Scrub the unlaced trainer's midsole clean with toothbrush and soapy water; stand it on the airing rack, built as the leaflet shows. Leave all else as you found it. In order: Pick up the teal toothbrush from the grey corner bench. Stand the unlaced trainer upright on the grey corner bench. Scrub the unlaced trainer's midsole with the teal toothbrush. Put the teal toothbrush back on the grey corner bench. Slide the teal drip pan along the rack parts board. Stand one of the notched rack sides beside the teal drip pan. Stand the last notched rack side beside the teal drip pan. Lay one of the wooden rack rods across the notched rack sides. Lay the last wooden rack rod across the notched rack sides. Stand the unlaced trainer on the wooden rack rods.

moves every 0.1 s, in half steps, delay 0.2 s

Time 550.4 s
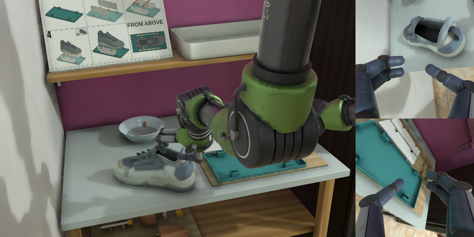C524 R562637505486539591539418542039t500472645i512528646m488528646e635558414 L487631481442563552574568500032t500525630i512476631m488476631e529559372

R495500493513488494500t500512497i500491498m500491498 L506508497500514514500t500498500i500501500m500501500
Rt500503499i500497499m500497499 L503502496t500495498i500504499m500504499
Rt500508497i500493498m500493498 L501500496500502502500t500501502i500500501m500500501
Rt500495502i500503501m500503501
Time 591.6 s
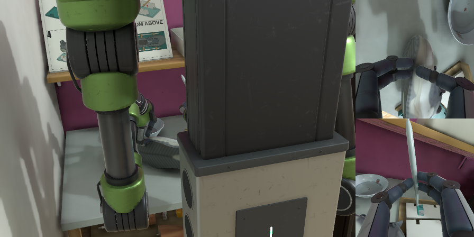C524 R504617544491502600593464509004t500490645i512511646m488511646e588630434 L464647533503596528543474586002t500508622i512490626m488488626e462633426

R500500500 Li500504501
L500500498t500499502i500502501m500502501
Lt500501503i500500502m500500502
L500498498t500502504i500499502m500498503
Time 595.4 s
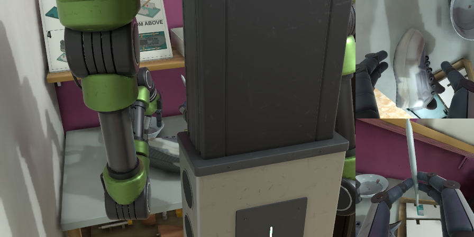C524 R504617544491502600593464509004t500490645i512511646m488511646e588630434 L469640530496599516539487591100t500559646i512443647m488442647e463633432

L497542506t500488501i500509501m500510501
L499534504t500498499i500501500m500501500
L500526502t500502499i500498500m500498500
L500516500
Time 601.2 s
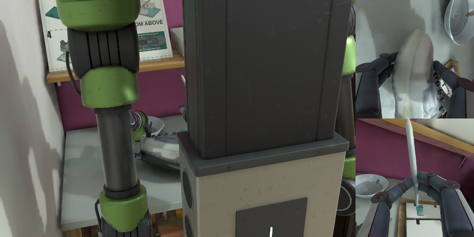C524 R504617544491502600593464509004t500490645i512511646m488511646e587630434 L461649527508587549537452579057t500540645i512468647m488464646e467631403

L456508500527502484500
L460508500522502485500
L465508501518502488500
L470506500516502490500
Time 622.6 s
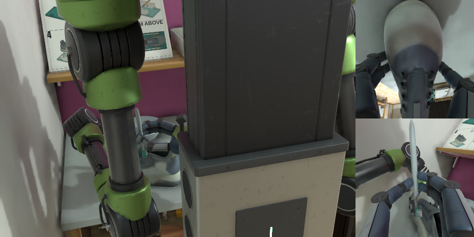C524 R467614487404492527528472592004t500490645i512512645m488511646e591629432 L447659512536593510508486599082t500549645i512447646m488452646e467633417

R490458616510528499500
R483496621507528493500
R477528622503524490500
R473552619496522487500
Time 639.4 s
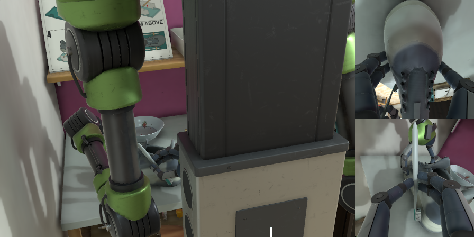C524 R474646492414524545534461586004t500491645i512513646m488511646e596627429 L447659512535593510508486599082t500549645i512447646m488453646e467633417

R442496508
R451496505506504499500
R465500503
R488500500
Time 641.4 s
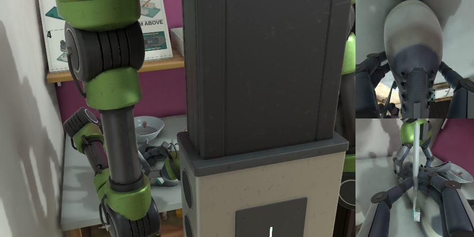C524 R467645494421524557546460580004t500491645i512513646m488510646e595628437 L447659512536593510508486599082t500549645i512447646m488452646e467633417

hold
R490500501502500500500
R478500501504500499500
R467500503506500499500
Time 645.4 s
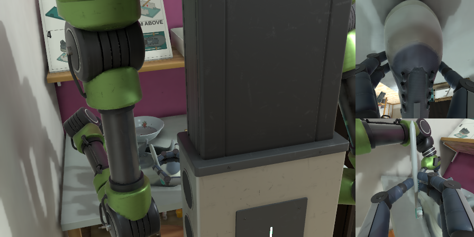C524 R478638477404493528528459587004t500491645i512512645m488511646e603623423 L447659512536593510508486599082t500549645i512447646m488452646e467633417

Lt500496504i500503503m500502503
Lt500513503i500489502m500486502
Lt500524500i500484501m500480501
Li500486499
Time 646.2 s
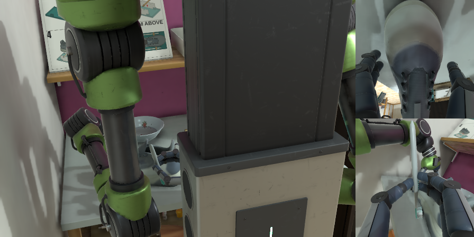C524 R478638477404493528528459587004t500491645i512512645m488511646e603623423 L447659512535593510508486599126t500573646i512429647m488431648e467633416

L494484497t500488500i500512500m500511500
L488468496t500488500i500512500m500511500
L480448495t500498500i500501500m500501500
L475434492t500490501i500507501m500507501
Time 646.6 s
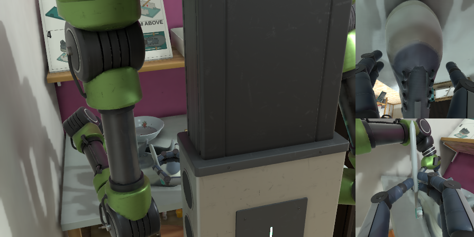C524 R478638477404493528528459587004t500491645i512512645m488511646e603623423 L447658511535593510508486599114t500567646i512436647m488435647e467633417

L475434492t500498500i500502500m500501500
L479444493t500488501i500510501m500509501
L487464494t500502499i500499499m500500499
Lt500495500i500504500m500503500
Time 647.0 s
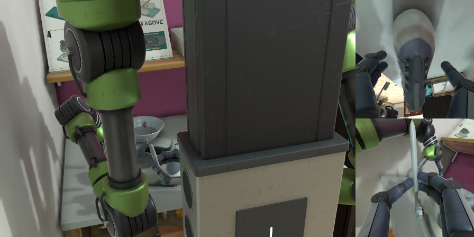C524 R478638477404493528528459587004t500491645i512512645m488511646e603623423 L443648511535593510508486599102t500560646i512441647m488440647e465633421

Ri500482492m500484492 Lt500505499i500496499m500497499
hold
hold
hold
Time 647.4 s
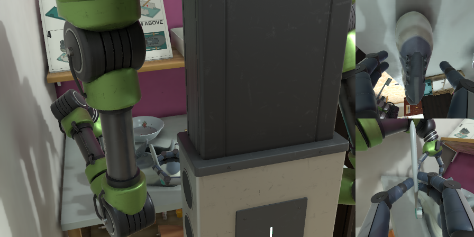C524 R478638477404493528528459587004t500491645i512512645m488511646e603623423 L441644510535593510508486599099t500558646i512442647m488442647e463633423

hold
hold
hold
hold
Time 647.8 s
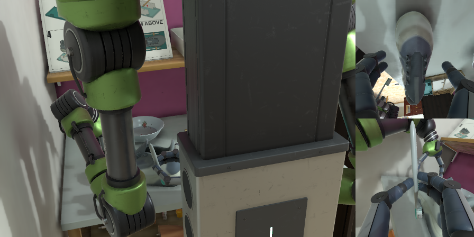C524 R478638477404493528528459587004t500491645i512512645m488511646e603623423 L441644510535593510508486599104t500561646i512440646m488440647e463633423

R499484496514496502500 L505492509509510505500t500492500i500509500m500508500
R495466495529492506500 L508482517522520513500t500489500i500512500m500512500
R491442495549488509500 L512468530537534523500t500489500i500512500m500512500
R488424496565486511500 L517458539548542531500t500489498i500512496m500512497
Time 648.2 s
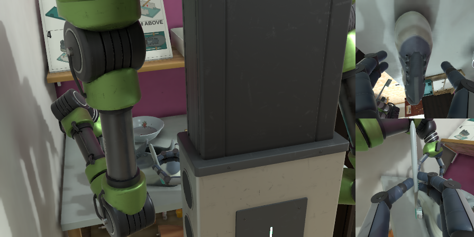C524 R478638477404493528528458586004t500491645i512512645m488511646e603623423 L441644510535593511509485598101t500560646i512442646m488442647e463633423

R492414501575486513500 L522450547556546534500t500489493i500512491m500512491
R495410509583490514500 L527448550560546533500t500488488i500514485m500513486
R501410524587498512500 L533448551560542531500t500487486i500512488m500511487
R503408539589504513500 L537454550561540529500t500488490i500511493m500511492
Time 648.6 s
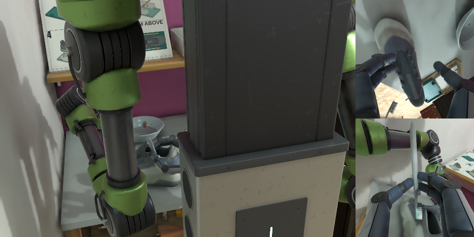C524 R476624477403478514525430566004t500491645i512512645m488511646e600624424 L444637518523593530538463585064t500542641i512462640m488462641e464633422

R505406553591508511500 L541462552561538529500t500489495i500510498m500510497
R504408561591510511500 L543470552563538529500t500490498i500506499m500506499
R501412567590508507500 L547478553562540531500t500495500i500505500m500505500
R498416568588506504500 L547484551564538531500t500499500i500502500m500501500
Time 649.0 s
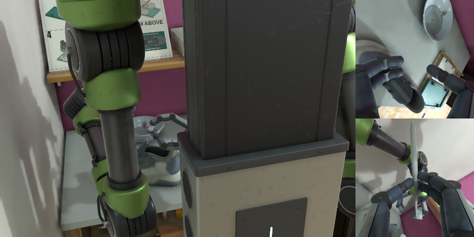C524 R476609483406467500532408523004t500491645i512512645m488511646e594626425 L450630528517581555563448557035t500527630i512475631m488475631e465633419

R498420570587506500500 L548486547566536532500t500495497i500505498m500505498
R498426572587506500500 L545488537567530530500t500498499i500501499m500501499
R496430570587506498500 L543486522567522526500t500494498i500503499m500504499
R494434572589506496500 L539484508565514523500t500501501i500499501m500500501
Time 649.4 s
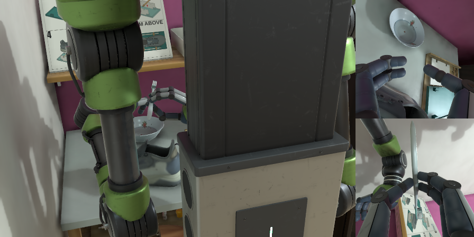C524 R476595495406468486534410474004t500491645i512512645m488511646e583630433 L458626537519560578582447522026t500522628i512480630m488479630e466633416

R492442570590508494500 L534484489562506519500
R488452569590510492500 L526482471558496516500t500503502
R481470564589510488500 L519482454555488514500t500501501
R474486559585508484500 L512480441549482511500
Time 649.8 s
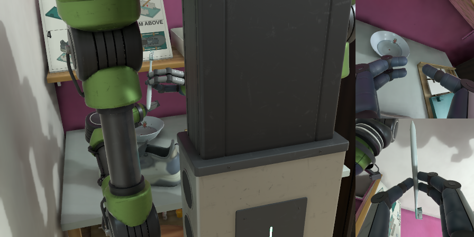C524 R475586505405478476532430436004t500491645i512512645m488511646e572633446 L464624539520535592589454499024t500521628i512480630m488480630e468632410

R464514552580506477500 L506478430543476508500
R458538543575502468500 L501476421536472505500
R453564534568498461500 L497474419530470504500
R452578526561496456500 L493474420523470505500
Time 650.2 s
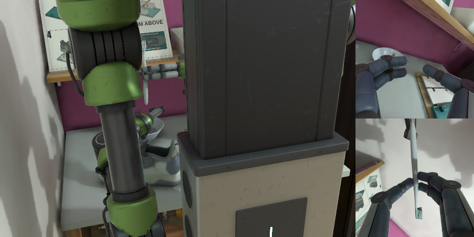C524 R470584517403502474524472407004t500491645i512512645m488511646e565633458 L466620529508506600592462495026t500522629i512479630m488479630e473628395

R459578518550496459500 L492476430518474504500
R468566512539496465500 L492482444511478506500
R481542505523498477500 L497488465508486503500
R492520501512498490500 L499494482
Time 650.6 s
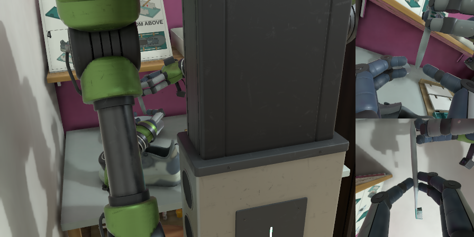C524 R462597521408533478523500403004t500491645i512512645m488511646e560632463 L465615517491493599593464505026t500522629i512479630m488479630e475620379

hold
hold
hold
hold
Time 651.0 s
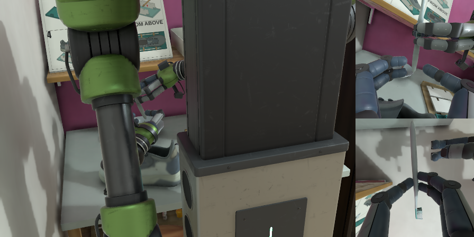C524 R461601522411541480525505403004t500491645i512512645m488511646e559631463 L464614514487491599593465509026t500522629i512479630m488479630e474617373

B500497500
B500488500
B500476500
B501463500
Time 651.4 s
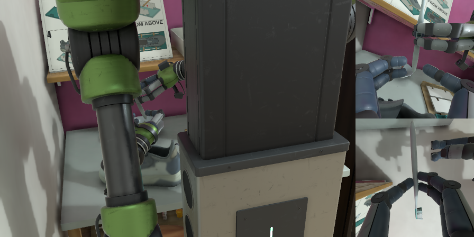C524 R461602522411541480525505403004t500491645i512512645m488511646e559631463 L464614514487490599593465509026t500522629i512479630m488479630e475617373

Rt500517492m500483492 B501452500
B501443501
R504498501 B501438501
B501435500
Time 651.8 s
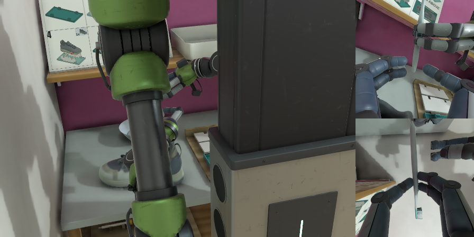C524 R478602526411541480525505403004t500490645i512512645m488511646e573631467 L481614518487490599593465509026t500522629i512479630m488479630e488617377

B501436500
B501438501
B500443501
B500451500
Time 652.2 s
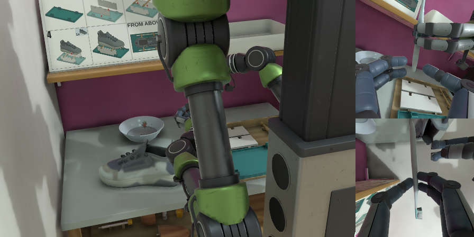C524 R504601533411541479525505403004t500490645i512512645m488511646e599631474 L508614525487490599593465509026t500522629i512479630m488479630e515617384

B501462500
B501473500
B500486500
hold
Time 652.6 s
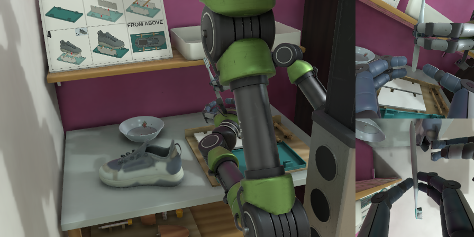C524 R524601538411540479525505403004t500490645i512512645m488511646e619631479 L527614530487490599593466509026t500522629i512479630m488479630e536617389

hold
hold
hold
hold
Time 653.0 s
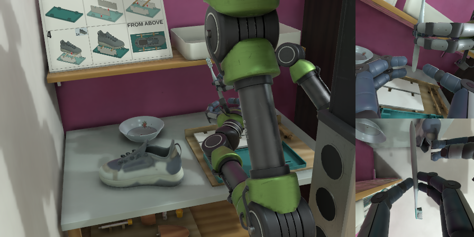C524 R524601538411541479525505403004t500490645i512512645m488511646e623631480 L528614530487490599593465509026t500522629i512479630m488479630e539617390

Ri500483493 L505496509496498501500
L501494518494496503500
L498492530492494503500
L497492536492494503500
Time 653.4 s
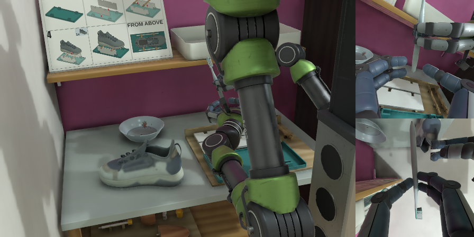C524 R525601538411541479525505403004t500490645i512512645m488511646e623631480 L528614531486492599593466510026t500522629i512479630m488479630e539617390

L497492536
L498494532
L498496526
L497498520
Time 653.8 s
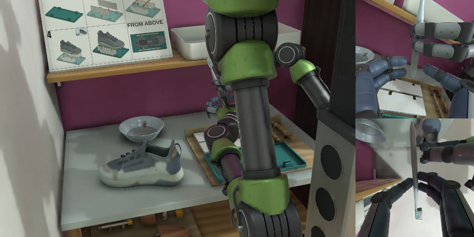C524 R525601538411541479525505403004t500490645i512512646m488511646e623631480 L527613537483495599593467514026t500522629i512479630m488479630e535620393

hold
L499500504
hold
hold
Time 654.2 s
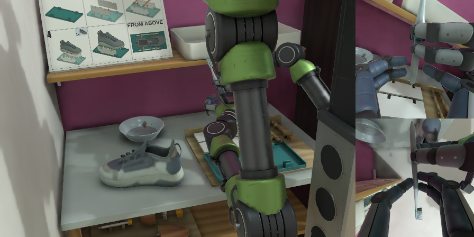C524 R525601538411541479525505403004t500490645i512512646m488511646e623631480 L527613540483496599593468514026t500522629i512479630m488479630e534622397

hold
Lt500495500i500505500m500505500
hold
Lt500495500i500505500
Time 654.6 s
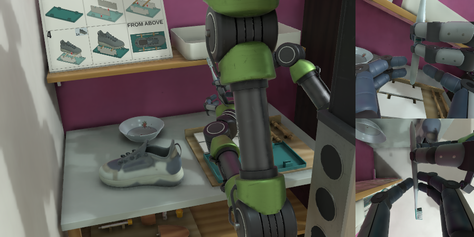C524 R525601538411541479525505403004t500490645i512512646m488511646e623631480 L527613540483496599593468514025t500522629i512479630m488479630e534622397

Lt500495500i500505500m500505500
Lt500495500i500505500m500505500
Lt500495500i500505500
Lt500495500i500505500m500505500
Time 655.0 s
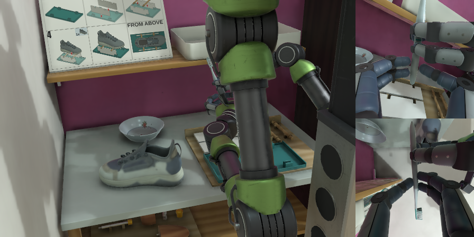C524 R525601538411541479525505403004t500490645i512512646m488511646e623631480 L527613540483496599593468514014t500516629i512485630m488485630e534622397

Lt500499499i500501500m500501500
Lt500497497i500502498m500503498
Lt500494495i500504497m500504497
hold
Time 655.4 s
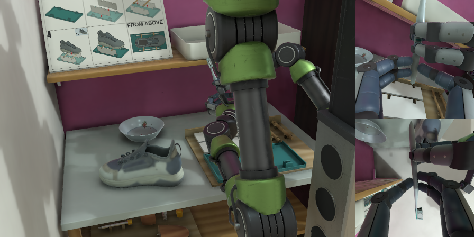C524 R525601538411541479525505403004t500490645i512512646m488511646e623631480 L527613540483496599593468514009t500513630i512488631m488488631e534622397

Lt500493497i500505498m500505498
hold
Lt500494497
hold
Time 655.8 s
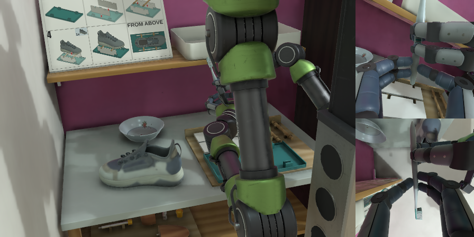C524 R525601538411541479525505403004t500490645i512512646m488511646e623631480 L527613540483496599593468514007t500512629i512488630m488488630e534622397

hold
Rt500509496i500491496m500491496
R502498498t500499500i500499500m500499500
Rt500499500i500501500m500501500
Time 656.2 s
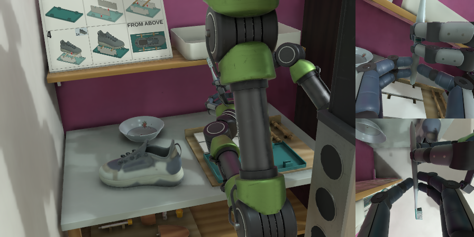C524 R525601538411541479525505403004t500490645i512512646m488511646e623631480 L527613540483496599593468514007t500512629i512488630m488488630e534622397

Rt500498500i500503500m500503500
Rt500497500i500504500m500504500
Rt500491500i500508500m500508500
Rt500489500i500509500m500509500
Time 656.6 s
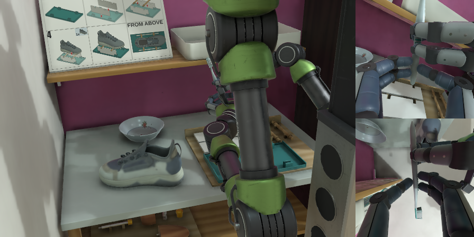C524 R525601538411541479525505403009t500488645i512514646m488513646e623631480 L527613540483496599593468514007t500512629i512488631m488488630e534622397

Ri500506500
hold
hold
R502498498
